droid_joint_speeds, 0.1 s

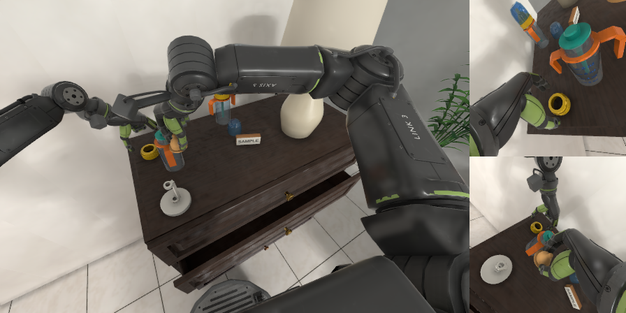R joints 104 25 -85 109 -106 77 -119, 456 15 160, 0 0 -100, 89 46 0, 29, tips 15 25 124, 24 69 126, 6 68 125, -10 41 62, -21 40 56. L joints 88 34 -84 69 104 -61 -30, 607 133 58, 0 0 -100, -49 87 0, 72, tips 15 -3 124, 24 -90 125, 6 -90 125, -10 -40 66, -21 -39 60. Torso joints 408. Base. Camera 100 -23 456, 65 -21 -73, -30 -95 0

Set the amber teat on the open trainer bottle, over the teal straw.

[0.07, -0.49, 0.02, -0.99, 0.10, 0.01, -0.33, 0.85, 0.000, 0.000, 0.000, 0.000, 0.000, 0.000, 0.000, 0.000, 0.000, 0.000, 0.000, 0.000, 0.000, 0.000, 0.000, 0.00, 0.00, 0.00, 0.00, 0.00, 0.00, 0.00, 0.25, 0.000, 0.000, 0.000, 0.000, 0.000, 0.000, 0.000, 0.000, 0.000, 0.000, 0.000, 0.000, 0.000, 0.000, 0.000, 0.000, 0.000, 0.000, 0.00]
